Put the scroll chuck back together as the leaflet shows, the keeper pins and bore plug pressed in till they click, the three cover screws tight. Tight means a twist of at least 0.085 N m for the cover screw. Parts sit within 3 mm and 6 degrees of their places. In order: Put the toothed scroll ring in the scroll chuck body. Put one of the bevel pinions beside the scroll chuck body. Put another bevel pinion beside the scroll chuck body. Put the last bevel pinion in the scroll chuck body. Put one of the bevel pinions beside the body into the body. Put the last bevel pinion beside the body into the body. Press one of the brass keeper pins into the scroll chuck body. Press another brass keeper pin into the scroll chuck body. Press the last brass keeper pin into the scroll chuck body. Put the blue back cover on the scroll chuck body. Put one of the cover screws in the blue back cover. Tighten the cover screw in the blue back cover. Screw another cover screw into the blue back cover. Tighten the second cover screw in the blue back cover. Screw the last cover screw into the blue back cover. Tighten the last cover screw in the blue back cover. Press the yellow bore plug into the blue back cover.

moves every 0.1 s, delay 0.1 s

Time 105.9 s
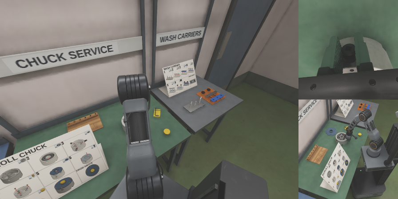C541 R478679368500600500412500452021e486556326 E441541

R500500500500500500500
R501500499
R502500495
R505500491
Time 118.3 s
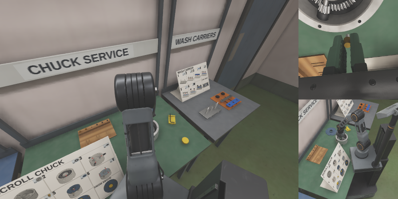C541 R485662360499600501552501415011e490545309 E441541

R545514491
R533512494499500500500
R521507497
R510503499
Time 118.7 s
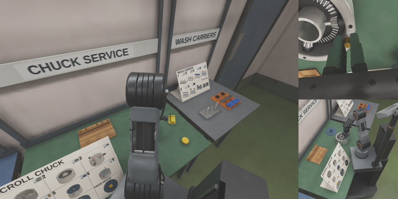C541 R502667356499600500552500415011e498546310 E441541

R503501500
hold
hold
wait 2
R500504500
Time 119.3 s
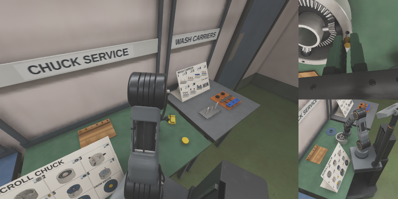C541 R504667356500600500552500415011e499546311 E441541

R501509501
R501511501
R500511500
R500511500
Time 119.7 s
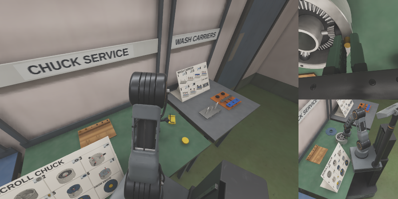C541 R504670357500600500552500415011e499547314 E441541

R500511500
R500504500
R500500500
R500499500
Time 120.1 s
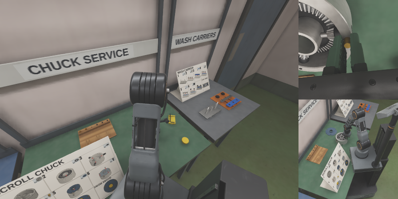C541 R504672356500600500552500415011e499548315 E441541

hold
hold
R500499500500500500511
hold
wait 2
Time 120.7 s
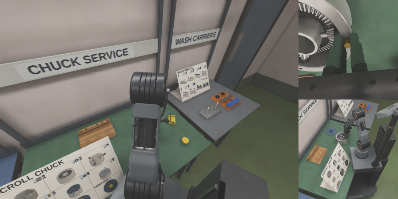C541 R504672356500600500552500415011e499548315 E441541

hold
hold
R500497500
R500491500
R493485501500502499504
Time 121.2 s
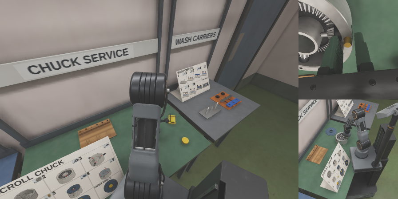C541 R504671356500600500552500415022e499548314 E441541

R480482502500507499500
R464482504500513500500
R451485507500518500500
R443491508500521500500
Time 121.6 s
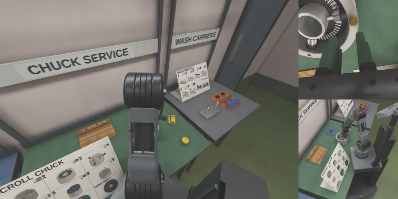C541 R496664357500600500544500410026e495545309 E441541

R438497509500523500500
R437502508500523501500
R437506508500523501500
R438509508500523501500
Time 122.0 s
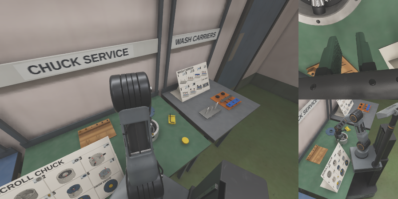C541 R471662361500600500513500401026e486546310 E441541

R438510509501524500500
R437510509501524500500
R437510509500523501500
R437511508500523501500
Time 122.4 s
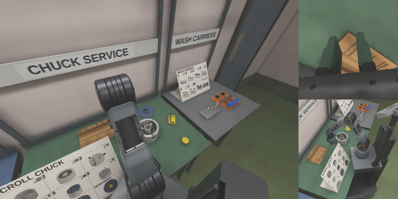C541 R446666364501600500480500402026e473552316 E441541

R438511508501523501500
R438511508501523501500
R438510509500523501500
R437510509500523501500
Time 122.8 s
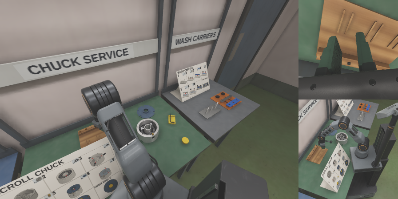C541 R423669367500600500453500412026e460561320 E441541

R438511509500523501500
R443510508501522500500
R452509507501518500500
R464507505500514501500
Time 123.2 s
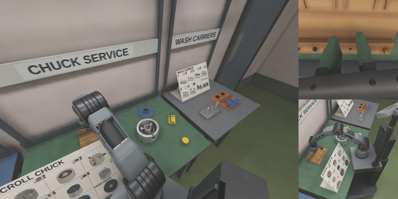C541 R395674370501600500424500435026e446576323 E441541

R476505503500509501500
R487503503500505501500
R494501501
hold
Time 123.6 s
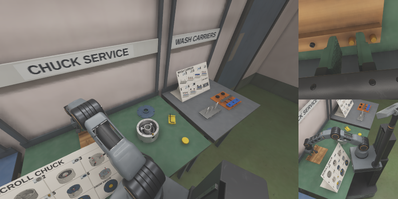C541 R383676372500600500415500447026e440585324 E441541

R500500500
hold
R499501503
R496504506
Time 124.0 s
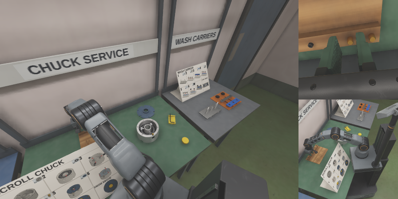C541 R383676372500600500415500447026e440585324 E441541

R494510510
R492516513
R493518511
R496516506
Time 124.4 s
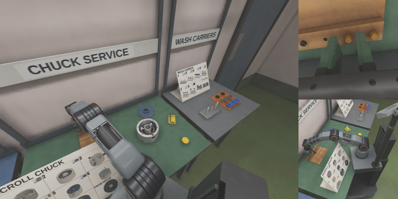C541 R380681376500600499415500447026e439592327 E441541

R499510502
hold
hold
R500500500501500500474
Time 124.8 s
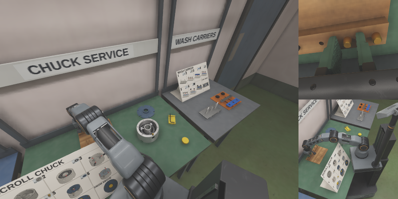C541 R380684377500600500415500447026e438597328 E441541

hold
hold
hold
hold
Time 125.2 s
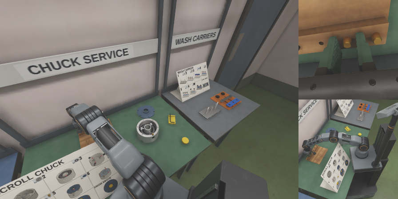C541 R380684377500600500415500447021e438597328 E441541

hold
hold
hold
R500499500
R500494500
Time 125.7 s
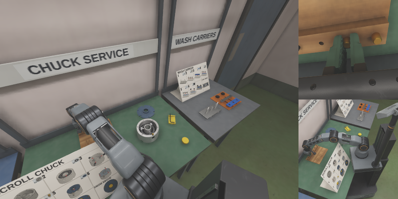C541 R380684377500600500415500447011e438597328 E441541

R500489500
R500486500
R500487500
R500491500
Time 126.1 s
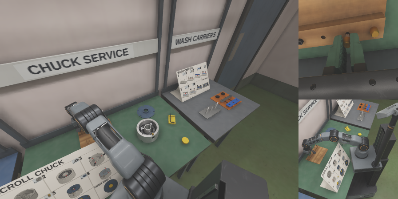C541 R380681377500600500415500447011e438594327 E441541

hold
hold
hold
R506499500
R514498501
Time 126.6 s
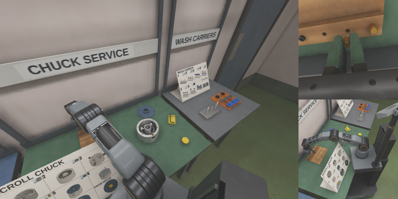C541 R380678377500600500415500447011e438593327 E441541

R526494503
R538492504
R549490505
R557489505
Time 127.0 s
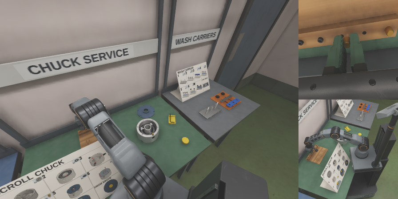C541 R387677378500600501415500447011e444584327 E441541

R561487506499500499500
R561487506
R561488506
R561488506
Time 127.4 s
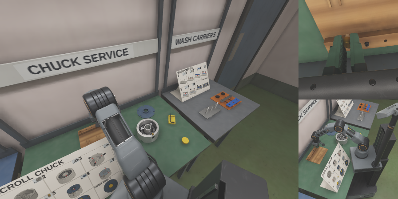C541 R414671381500600500415500447011e456570328 E441541

R560488506
R560488506
R561488506
R561487506
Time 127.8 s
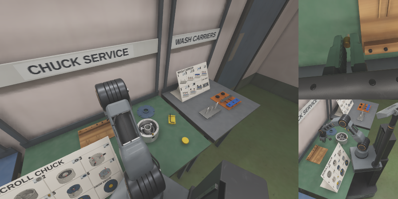C541 R436667383500600500415500447011e470561327 E441541

R561488506
R561489506
R562493506
R562497507499500500500
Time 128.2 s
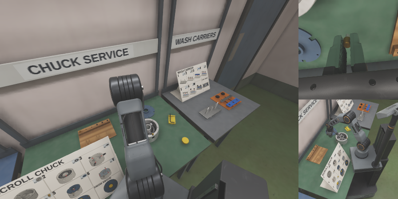C541 R465662386500600500415500447011e482555324 E441541

R562504507
R559509507
R553513506
R544513505
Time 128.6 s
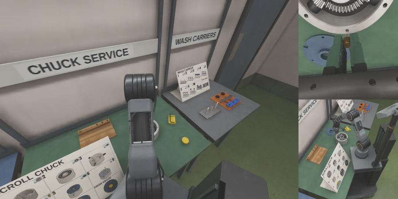C541 R490663388499600500415499447011e493555326 E441541

R530511503
R518506503
R509503502
hold
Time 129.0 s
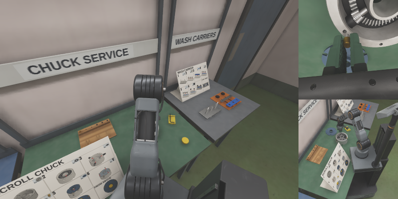C541 R504667390500600500415500447011e499558329 E441541

R500500500
hold
hold
hold
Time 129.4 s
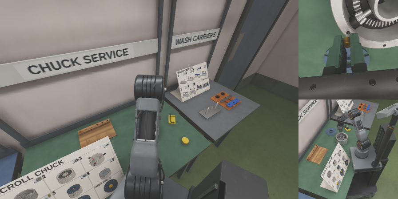C541 R505667390500600500415500447011e500558329 E441541

R499504500
R498509500
R499512501500499500500
R500512500
R500511500
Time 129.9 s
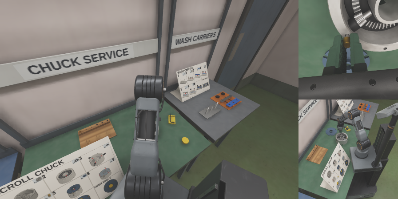C541 R504669390500600500415500447011e500559331 E441541

R500510500
R500506500
R500499500
hold
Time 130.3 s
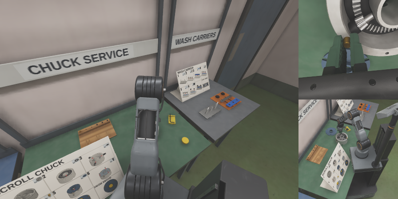C541 R504672390500600500416500446011e500560332 E441541

hold
R500498500500500500512
hold
hold
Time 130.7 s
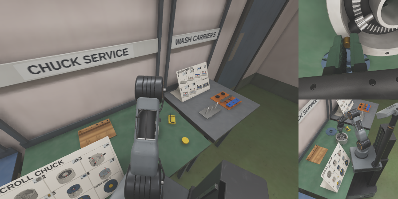C541 R504672390500600500416500446011e500560332 E441541

hold
R500499500
R500493500
R497487499500500500504
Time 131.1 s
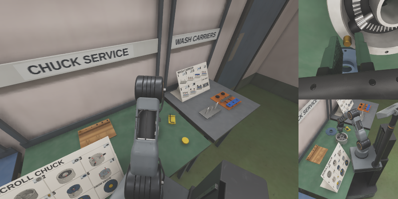C541 R504671390500600500416500446023e500560332 E441541

R484482497
R467482494
R450484491
R440489489500501500500
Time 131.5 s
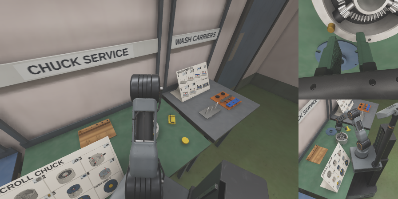C541 R498665389500600500416500446027e496556328 E441541

R436495489
R435499489
R435504489
R435508489
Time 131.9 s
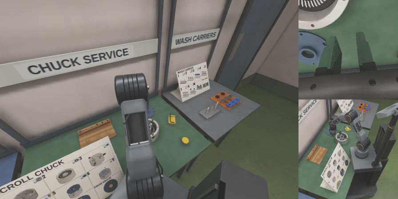C541 R469662383500600500415500447027e485554324 E441541

R434510489
R435510489
R435510489
R435511489
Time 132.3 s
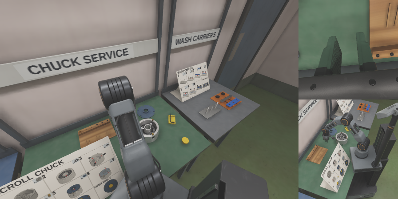C541 R442666379500600500415500447027e473558324 E441541

R434511489
R434511489501501500500
R435510489
R435510489
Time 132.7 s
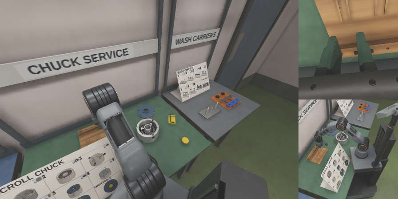C541 R414670374501600500415501448027e458565324 E441541

R435510489
R436511489500500501500
R441510490
R450508492
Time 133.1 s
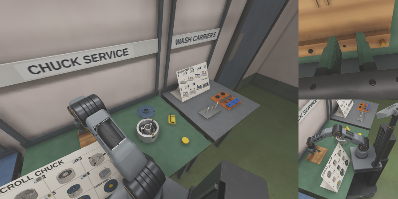C541 R388674369501600500415501448027e444577323 E441541

R465506495
R477504497
R490502499
hold
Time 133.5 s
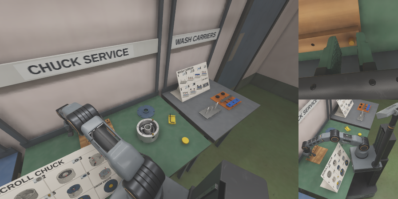C541 R374676367500600500415500448027e436589322 E441541

hold
hold
R497503504
R495507509
R493513512
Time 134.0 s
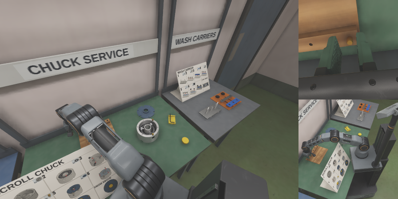C541 R374677367500600500415500448027e436590322 E441541

R493517513
R495517509
R498513504
R500507501
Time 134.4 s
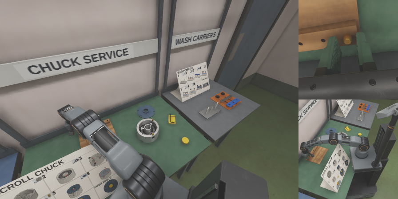C541 R371683372500600500415500448027e434601325 E441541

hold
hold
R500500500500500500474
hold
hold
